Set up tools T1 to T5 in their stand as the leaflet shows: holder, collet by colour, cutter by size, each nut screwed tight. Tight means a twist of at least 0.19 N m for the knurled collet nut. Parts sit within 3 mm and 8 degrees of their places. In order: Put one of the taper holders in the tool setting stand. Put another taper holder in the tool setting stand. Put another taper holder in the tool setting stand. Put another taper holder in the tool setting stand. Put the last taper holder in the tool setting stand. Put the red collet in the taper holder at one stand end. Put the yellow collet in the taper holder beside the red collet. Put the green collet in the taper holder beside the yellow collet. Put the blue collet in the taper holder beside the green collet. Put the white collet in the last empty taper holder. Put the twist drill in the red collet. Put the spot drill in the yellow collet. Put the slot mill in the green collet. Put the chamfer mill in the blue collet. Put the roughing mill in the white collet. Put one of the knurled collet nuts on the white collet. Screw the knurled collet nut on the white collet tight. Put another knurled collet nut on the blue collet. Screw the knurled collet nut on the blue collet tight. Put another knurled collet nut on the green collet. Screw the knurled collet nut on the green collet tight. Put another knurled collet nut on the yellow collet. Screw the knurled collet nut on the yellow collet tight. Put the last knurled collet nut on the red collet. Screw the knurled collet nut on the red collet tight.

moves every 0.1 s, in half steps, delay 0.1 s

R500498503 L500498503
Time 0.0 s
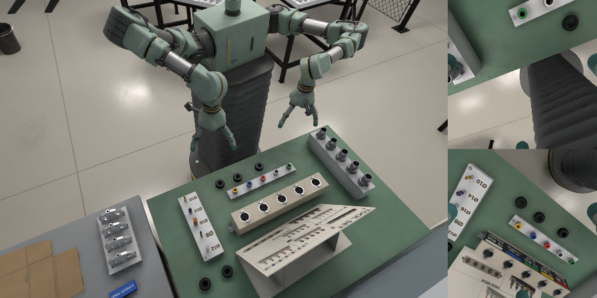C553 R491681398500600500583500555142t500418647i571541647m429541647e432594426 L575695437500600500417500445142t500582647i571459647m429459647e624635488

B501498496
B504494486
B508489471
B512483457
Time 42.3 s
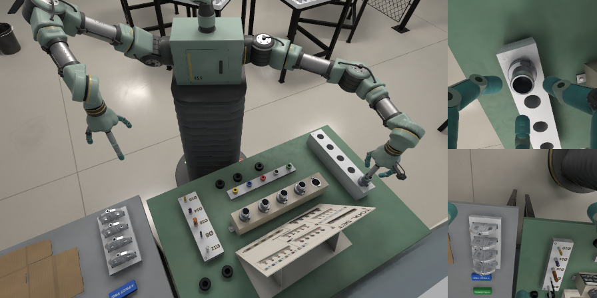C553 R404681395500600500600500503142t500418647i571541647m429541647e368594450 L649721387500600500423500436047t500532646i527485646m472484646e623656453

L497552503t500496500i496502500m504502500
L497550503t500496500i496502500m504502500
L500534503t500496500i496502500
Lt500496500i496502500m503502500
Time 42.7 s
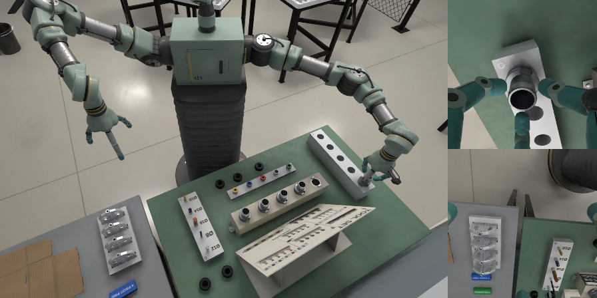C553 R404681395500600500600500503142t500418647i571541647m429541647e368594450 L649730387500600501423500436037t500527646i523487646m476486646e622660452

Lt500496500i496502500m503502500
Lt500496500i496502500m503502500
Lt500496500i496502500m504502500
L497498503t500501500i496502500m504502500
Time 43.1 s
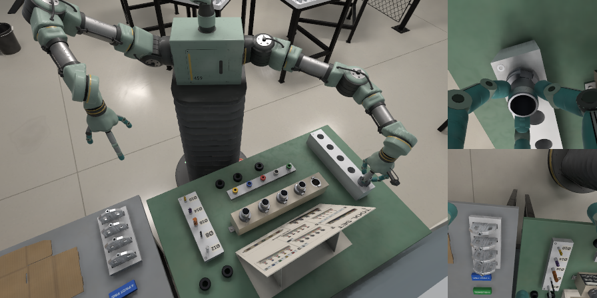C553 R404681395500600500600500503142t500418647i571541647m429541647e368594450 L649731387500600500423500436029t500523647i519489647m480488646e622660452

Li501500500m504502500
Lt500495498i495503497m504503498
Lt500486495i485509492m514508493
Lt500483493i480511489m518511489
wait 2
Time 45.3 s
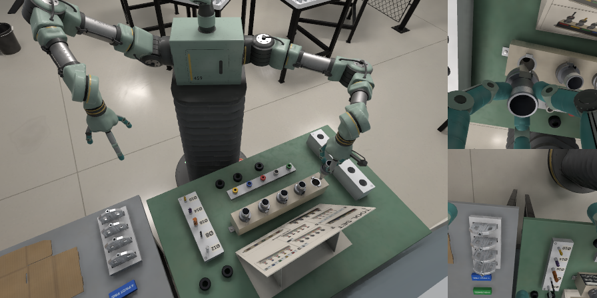C553 R404681395500600500600500503142t500418647i571541647m429541647e368594450 L599708387501600500465500406025t500521646i517489646m483490646e624654454

hold
hold
hold
L499518501
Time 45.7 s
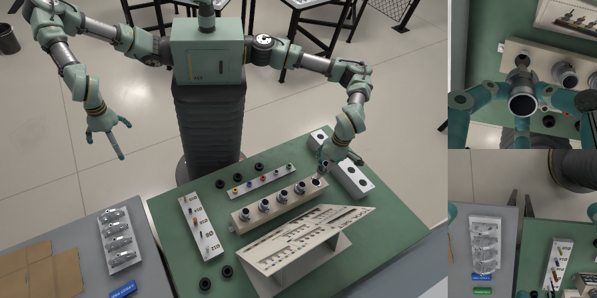C553 R404681395500600500600500503142t500418647i571541647m429541647e368594450 L599708387500600500467500406025t500521646i517489646m483490646e624654454

L499546501500502500500
L497574503
L497584503
L499576504
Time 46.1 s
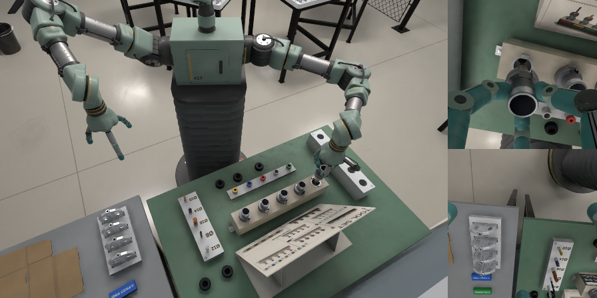C553 R404681395500600500600500503142t500418647i571541647m429541647e368594450 L599720387500600500466500406025t500521646i517489646m483490646e623658454

L500560503t500479489m524512485
L500542503
L497530503
L497516503
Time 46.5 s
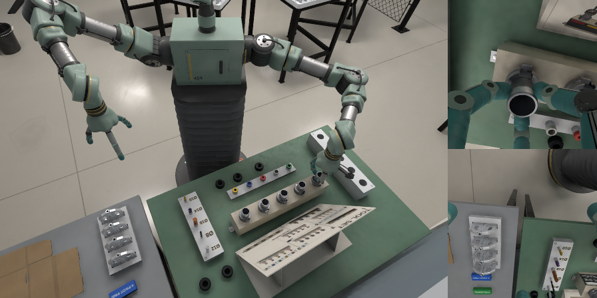C553 R404681395500600500600500503142t500418647i571541647m429541647e368594450 L599730387500600500466500406025t500521646i517489646m483489646e623662453

hold
hold
hold
L499498501500498500500t500485493i480513489m519510490
Lt500495498i493505497m507504497
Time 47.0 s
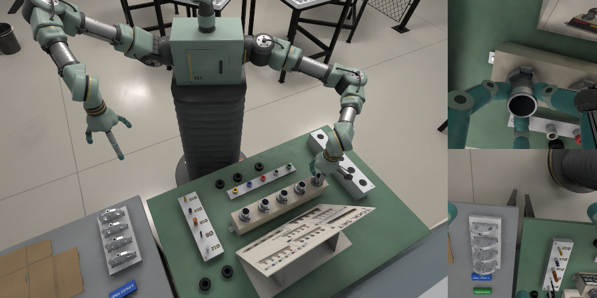C553 R404681395500600500600500503142t500418647i571541647m429541647e368594450 L599731387500600500466500406025t500520646i517489646m483489646e623663453

Lt500501500i501500500m499500500
L499492501t500502500i502499500m498499500
L497468503500502500500t500503500i502499500m498499500
L490438504t500504500i503498500m497498500
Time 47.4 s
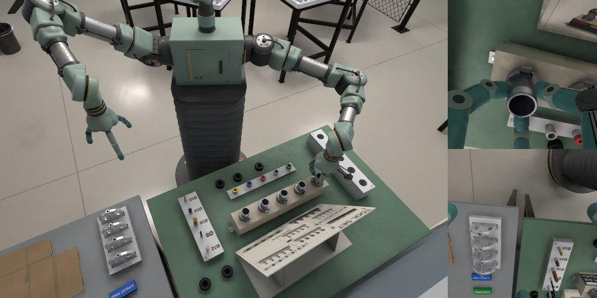C553 R404681395500600500600500503142t500418647i571541647m429541647e368595450 L599730387500600500467500406030t500523646i520487647m481488646e623662453

L465422509t500505500i506497499m495498500
L432428516t500504500m495498500
L405470523t500503500i503499500
L391512523
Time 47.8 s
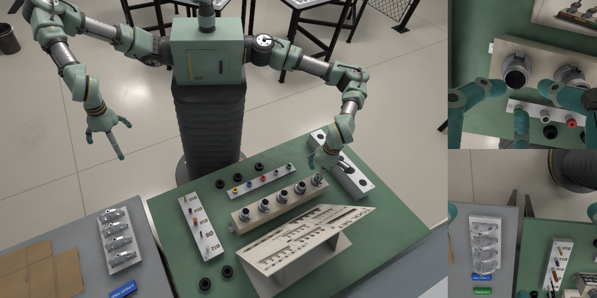C553 R404681395500600500600500503142t500418647i571541647m429541647e368594450 L591719389500600499466500406041t500528646i525485646m476486646e623659452

L385546525
L385558525
L386562527
L388562525
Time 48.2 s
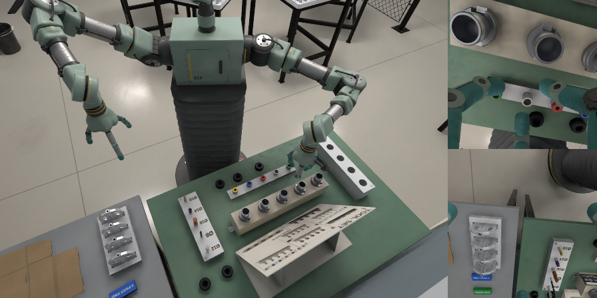C553 R403681395500600500600500503142t500418647i571541647m429541647e368594450 L572726393501600500466500406042t500529646i525485646m475485646e618666444

L388562525
L389560524
L406556521
L428550517
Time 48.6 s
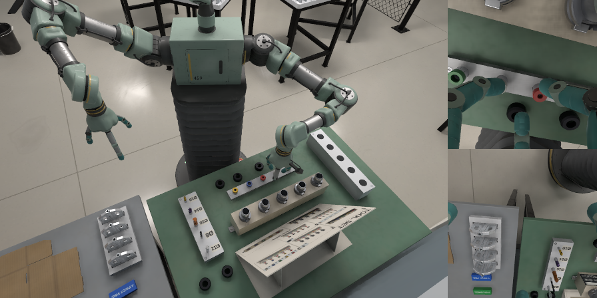C553 R403681395500600500600500503142t500418647i571541647m429541647e368594450 L552738397501600500466500406042t500529646i525485646m475485646e609675435

L457532511
hold
hold
hold
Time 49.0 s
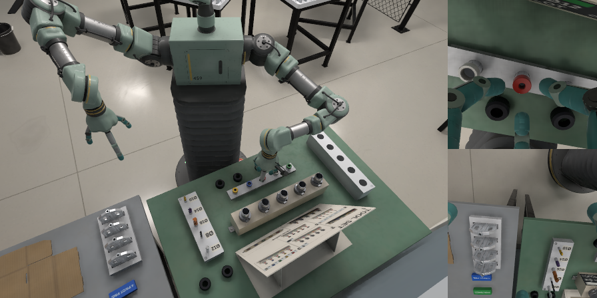C553 R403681395500600500600500503142t500418647i571541647m429541647e368594450 L545743398500600500466500406042t500529646i525485646m475485646e606679433

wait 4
L501498501
hold
hold
L501514501t500496500i496503500m503502500
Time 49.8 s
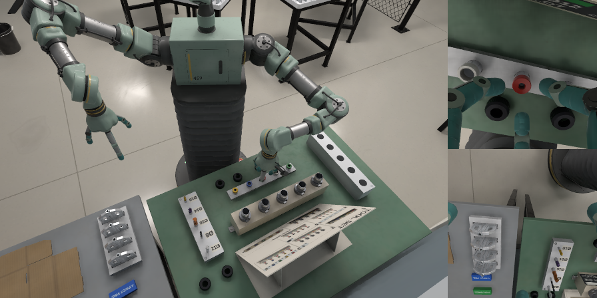C553 R403681395500600500600500503142t500418647i571541647m429541647e368594450 L545743398500600500466500406042t500529646i525485646m475485646e606679433

L501528501
L501538501t500496500i496503500
L500536503t500496500i496502500m503502500
L500524503t500496500i496502500m503502500
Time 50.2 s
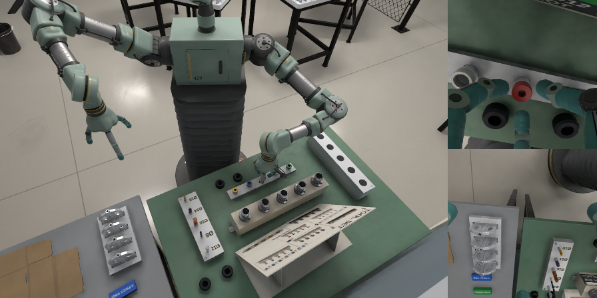C553 R403681395500600500600500503142t500418647i571541647m429541647e368594450 L545749398500600500466500406033t500524646i521488647m478487646e605682434

L501512501t500496500i496502500m503502500
Lt500496500i496502500m503502500
Lt500496500i496502500m503502500
Lt500496500i496503500m503502500
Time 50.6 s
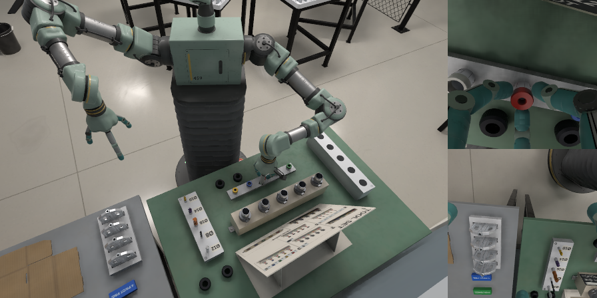C553 R403681395500600500600500503142t500418647i571541647m429541647e368594450 L545751398500600500466500406023t500519646i516490647m482489646e605683434

Lt500496501i500501500m503502501
Lt500499500i498501499m501500500
Lt500497498i494504497m505503498
Lt500495496i490505495m508505495
L500492503t500495497i491505496m507504496
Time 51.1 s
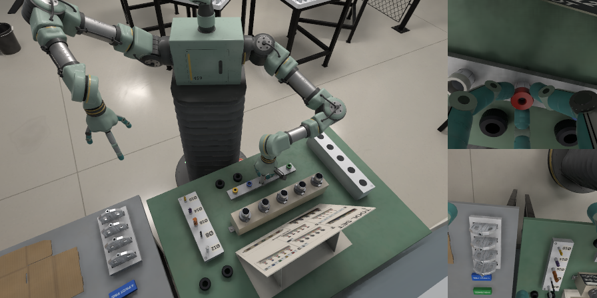C553 R403681395500600500600500503142t500418647i571541647m429541647e368594450 L545751398500600500466500406020t500518646i515491646m483490646e605683434

L504464501
L511432500i493504497
L531406495
L555398491t500494498i492504496
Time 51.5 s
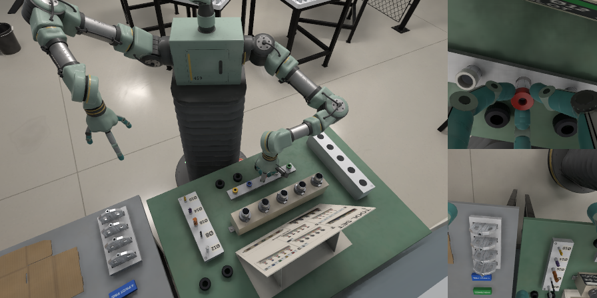C553 R403681395500600500600500503142t500418647i571541647m429541647e368594450 L547742398500600500466500406020t500518646i515491646m483491646e608678434

L584406486i491505495m508504496
L603420483t500493497i490506495m509505496
L615434480t500492497i490506495
L619440479m510505495
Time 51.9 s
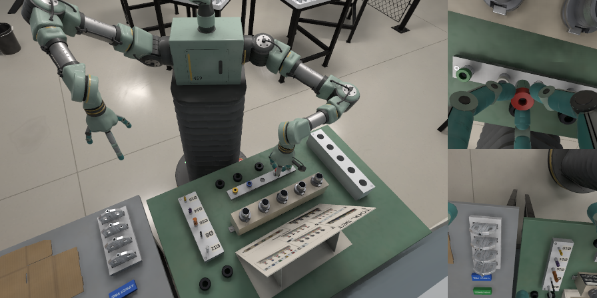C553 R403681395500600500600500503142t500418647i571541647m429541647e368594450 L564727395500600500466500406019t500517646i515492646m483491646e616666442

L621442478
L621444478
L619444479
L613448479
